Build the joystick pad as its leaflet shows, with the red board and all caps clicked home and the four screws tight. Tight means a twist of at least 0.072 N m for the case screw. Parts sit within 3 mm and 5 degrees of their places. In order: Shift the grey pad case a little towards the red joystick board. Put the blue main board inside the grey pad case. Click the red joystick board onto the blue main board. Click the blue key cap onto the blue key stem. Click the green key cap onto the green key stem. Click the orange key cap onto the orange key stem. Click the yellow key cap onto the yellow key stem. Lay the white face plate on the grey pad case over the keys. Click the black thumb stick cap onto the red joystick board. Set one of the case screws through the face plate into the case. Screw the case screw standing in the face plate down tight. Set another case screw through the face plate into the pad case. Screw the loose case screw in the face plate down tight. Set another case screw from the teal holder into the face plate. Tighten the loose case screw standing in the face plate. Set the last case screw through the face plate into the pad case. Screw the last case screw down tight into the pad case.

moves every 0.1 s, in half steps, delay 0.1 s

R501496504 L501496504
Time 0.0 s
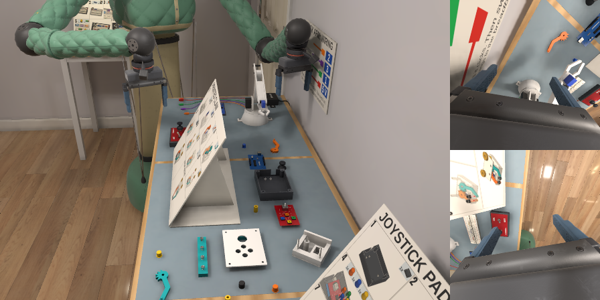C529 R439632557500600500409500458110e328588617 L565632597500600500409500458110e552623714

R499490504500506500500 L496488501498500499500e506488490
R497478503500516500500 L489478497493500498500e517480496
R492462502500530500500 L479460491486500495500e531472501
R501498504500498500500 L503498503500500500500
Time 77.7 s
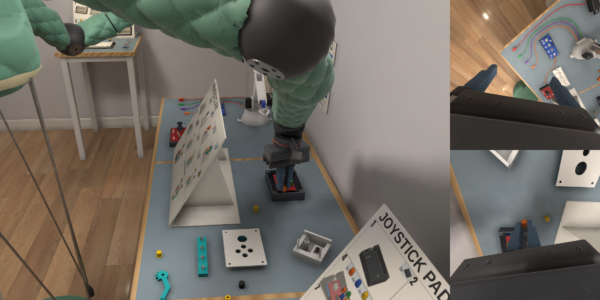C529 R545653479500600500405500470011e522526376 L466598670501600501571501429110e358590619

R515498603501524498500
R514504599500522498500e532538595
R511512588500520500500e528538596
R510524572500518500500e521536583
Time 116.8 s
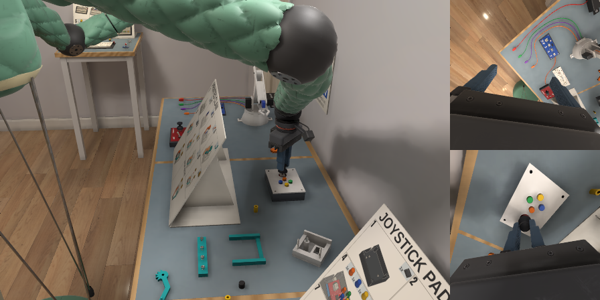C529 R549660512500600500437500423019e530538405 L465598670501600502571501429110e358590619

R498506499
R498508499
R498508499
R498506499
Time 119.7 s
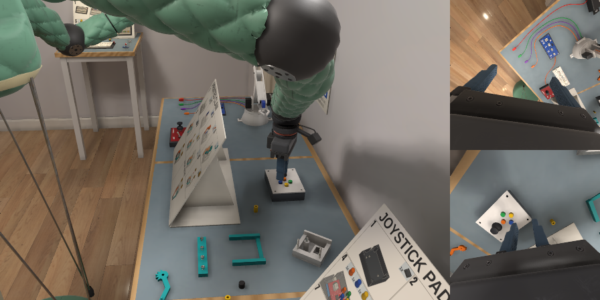C529 R544653484500600500473500404029e523526378 L465598670501600502571501429110e358590619

R476498395500456500500
R471498392500456500500
R464496396500462500500
R448496406498472500500
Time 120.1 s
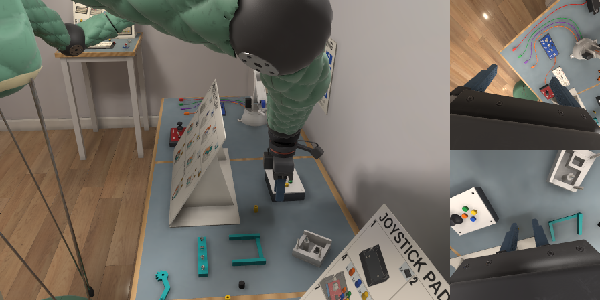C529 R538653460500600500506500400029e514519361 L465598670501600501571500429110e358590619

R431496414498482500500
R420498425500490500500
R412498429
R412498435500498500500
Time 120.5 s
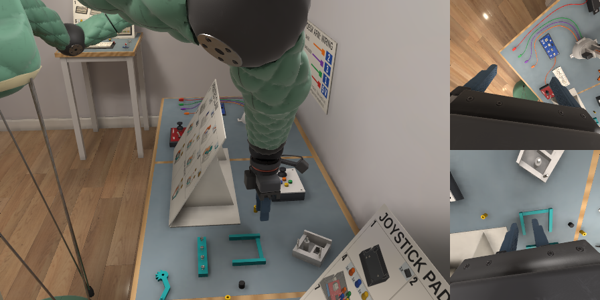C529 R523653442500600500518500402029e505512348 L465598670501600501571500429110e358590619

R409498432
R409500432
R412504435
R422516443
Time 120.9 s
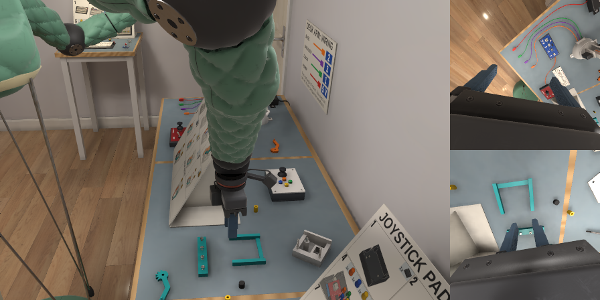C529 R504654427500600500519500402029e498505340 L465598670501600501571500429110e358590619

R435528454
R461534475
R485536491
R498528499
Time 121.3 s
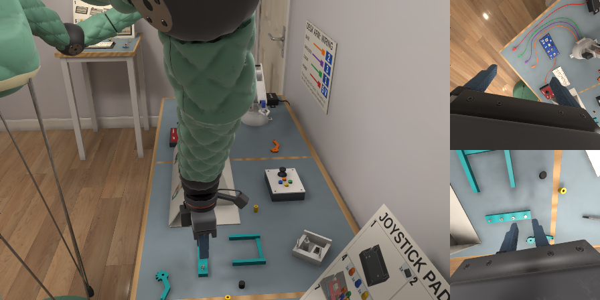C529 R492660419500600500519500402029e499507341 L465598670501600502571501430110e358590619

R498514500
R498502499
R496498499
hold
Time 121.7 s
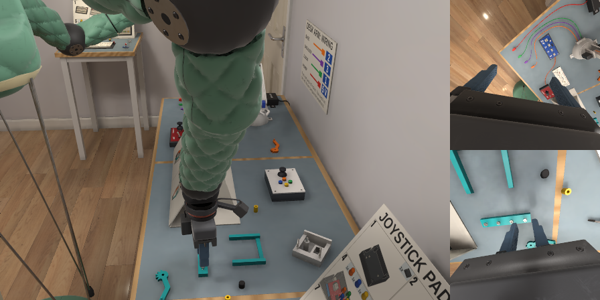C529 R493664419500600500519500402029e499509342 L466598670501600502571501429110e358590619

hold
hold
hold
hold
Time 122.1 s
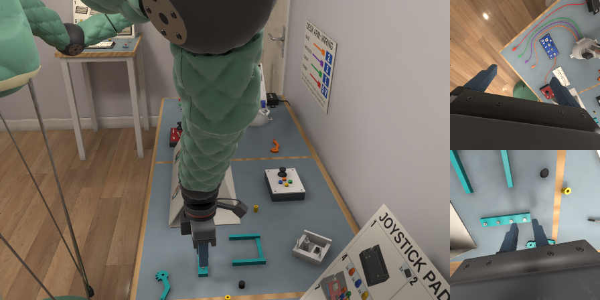C529 R493664419500600500519500402029e500509342 L465598670501600502571501429110e358590619

hold
hold
R496508499500500500492
R496520501
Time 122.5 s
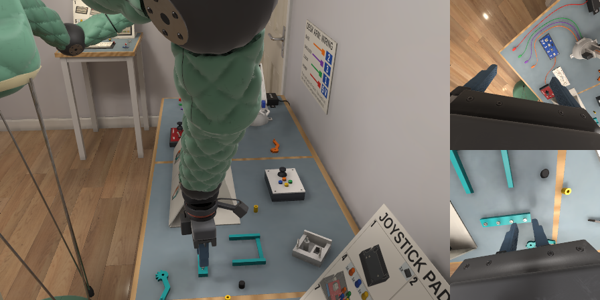C529 R493665419500600500519500402029e500509343 L465598670501600502571501429110e358590619

R498524500
R498520500
R498514500
R498508500
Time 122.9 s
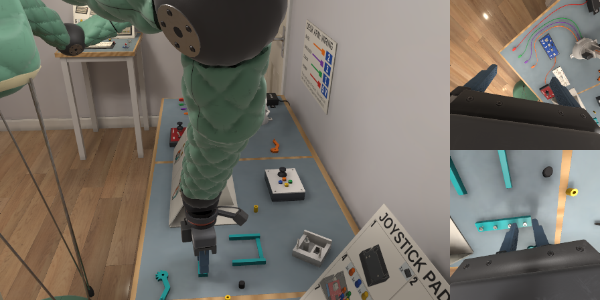C529 R493670419500600500519500402021e502513345 L466598670501600502571501429110e358590619

hold
hold
hold
hold
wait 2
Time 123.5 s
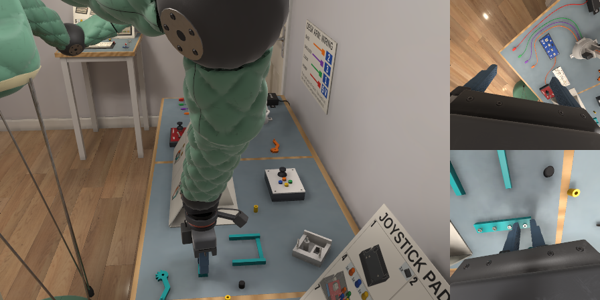C529 R493670419500600500519500402021e502513346 L465598670501600502571501429110e358590619

R496498499500500500478
hold
hold
R498496500
hold
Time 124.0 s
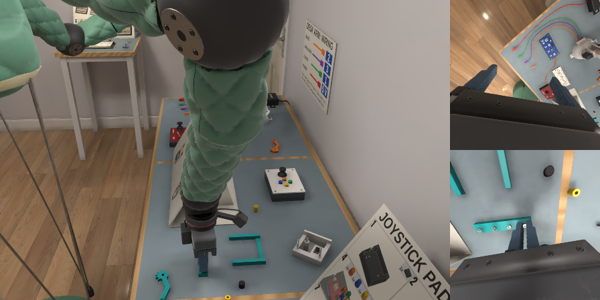C529 R493670419500600500519500402007e502513346 L465598670501600502571501429110e358590619

hold
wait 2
R498482499
R498462500
R499436504500498498500
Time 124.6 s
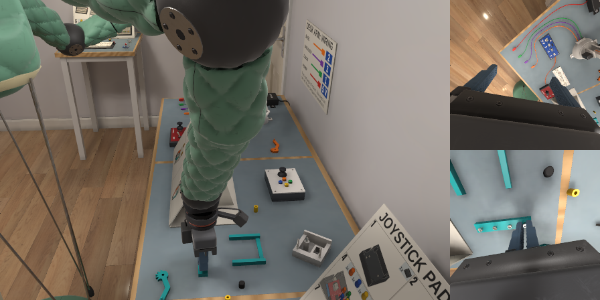C529 R493668419500600500519500402007e501511344 L466598670501600501571501429110e358590619

R506418509500494498500e469462466 Le514494499
R528428530500478500500e481480480
R555440556500462500500
R570464567500452500500
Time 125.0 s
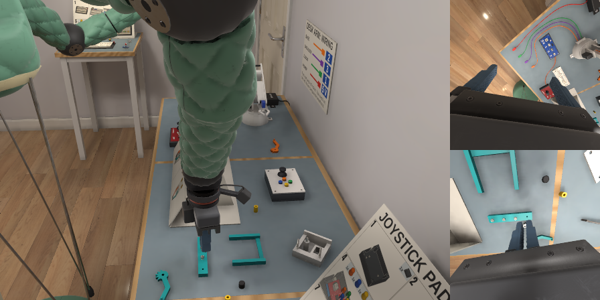C529 R499652425500600500534500406007e496505339 L465598670501600502571500430110e358590619

R576484574500450500500
R574494574500452500500
R570496575500452500500
R566494583500456498500
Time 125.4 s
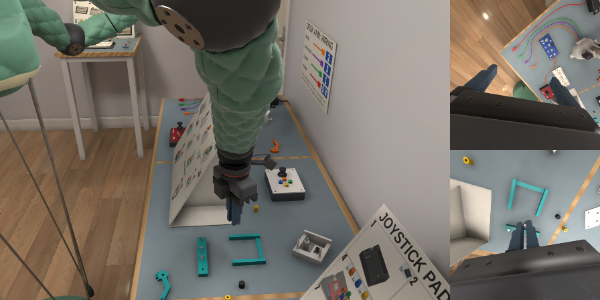C529 R517650442499600500567500426007e504511348 L466598670501600501571501429110e359590619

R558494585500464498500
R551496588500470498500
R544496594501476498500e553536580
R537496600502484500500
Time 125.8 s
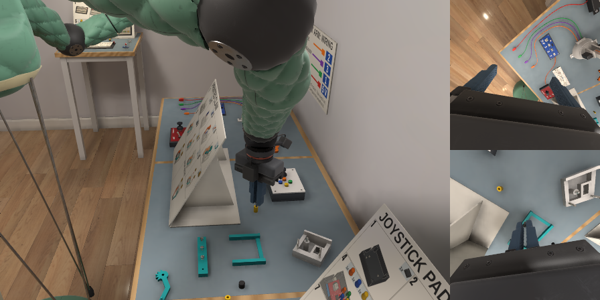C529 R527650459500600500581500442007e514519361 L465598670501600502571501429110e358590619

R529496600500490500500
R521498602500494498500
R517496603500494498500
R513496604500494500500
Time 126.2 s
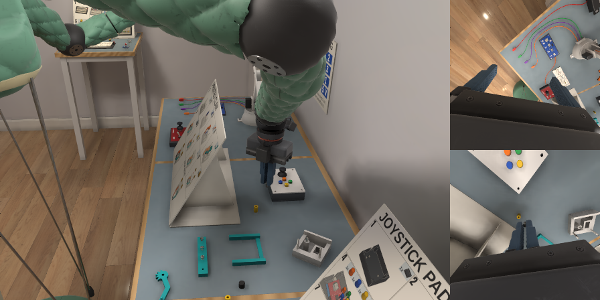C529 R534650482500600500586500448007e523526379 L466598670501600502571501429110e358590619

R509496603500496500500
R507498603501496498500
R507504603501494498500e530528604
R507518587500496500500e523532599
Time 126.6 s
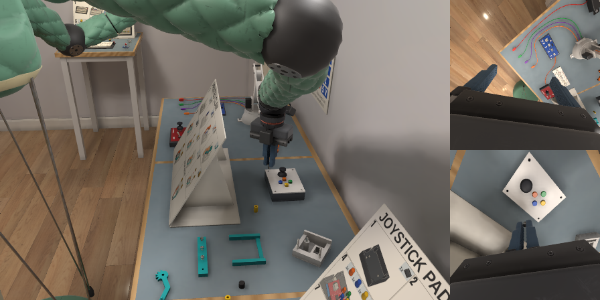C529 R537651505500600500588500452007e530532397 L465598670501600502571501429110e358590619

R505528571500496500500e515534587
R499534537
R499532511
R498524499
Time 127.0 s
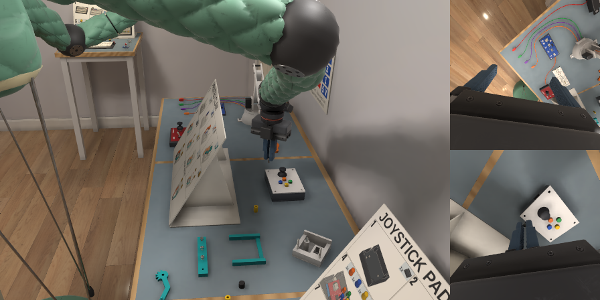C529 R538658517500600500589500454007e531537408 L466598670501600501571501429110e358590619

R498510499
hold
R496498501
R496498501
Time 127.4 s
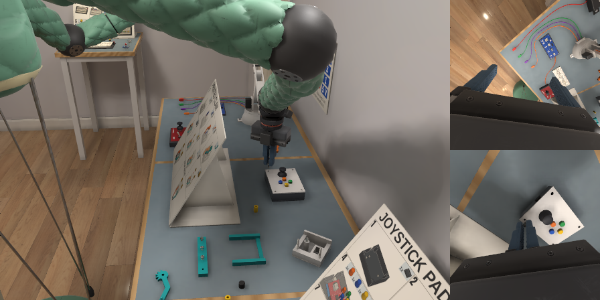C529 R538660517500600500589500454007e531538409 L465598670501600502571501429110e358590619

hold
hold
hold
hold
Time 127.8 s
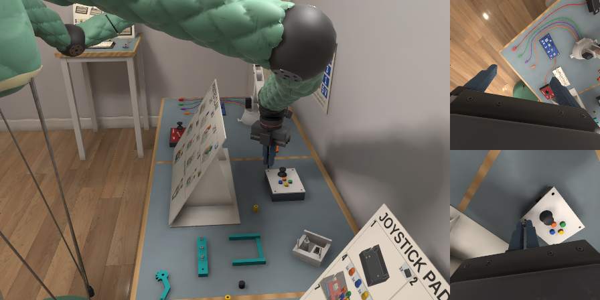C529 R538661517500600500589500454007e531538409 L465598670501600501571501429110e358590619

R497496497
hold
hold
hold
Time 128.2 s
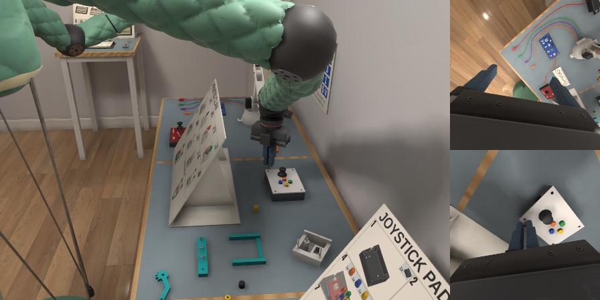C529 R538661517500600500589500454007e531538409 L465598670501600502571501429110e358590619

hold
R498496500
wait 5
R496498501
hold
hold
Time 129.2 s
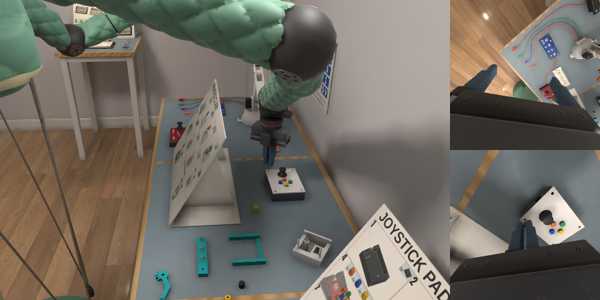C529 R538661517500600500589500454007e531538409 L465598670501600502571501429110e358590619

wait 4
R498502500
R498506500
R498506500
R498504500
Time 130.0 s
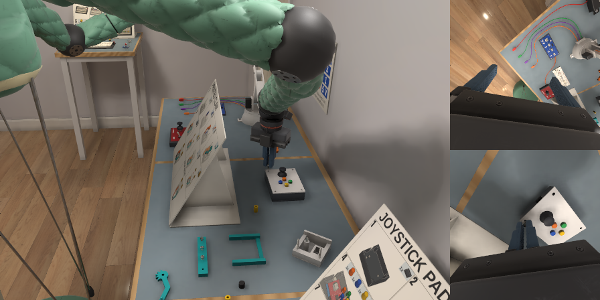C529 R538663517500600500589500454007e531539410 L465598670501600502571501429110e358590619

R498504499
R498502499
R498502499
R498502500
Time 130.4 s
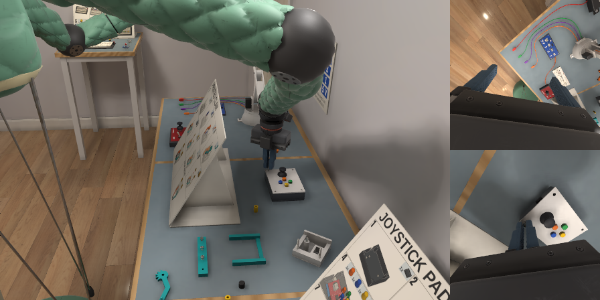C529 R539664517500600500589500454007e531540410 L465598670501600502571501429110e358590619

R496502501
R496502501
R496504501
R496508501
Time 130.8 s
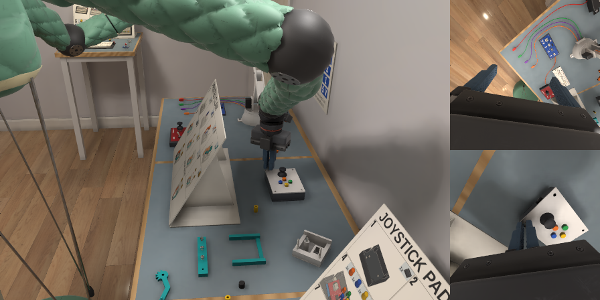C529 R539664517500600500589499454007e531540411 L465598670501600502571501429110e358590619

hold
R498510499
hold
hold
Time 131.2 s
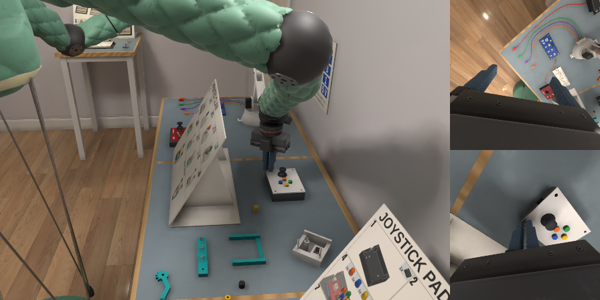C529 R538666517500600500589500454007e531541411 L465598670501600501571501429110e358590619

hold
hold
R498498500500512500500
R498498500500528500500
R498498500500560498500
